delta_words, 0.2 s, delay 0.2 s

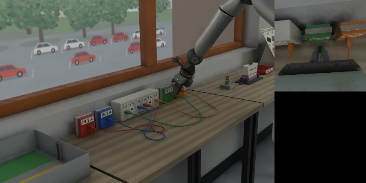R 169 454 1549, -37 87 34, 67 0 74, 12. Base. Camera 1255, -1 27 96, 100 4 0

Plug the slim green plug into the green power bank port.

R left 7 away 7 close 12 B500500500
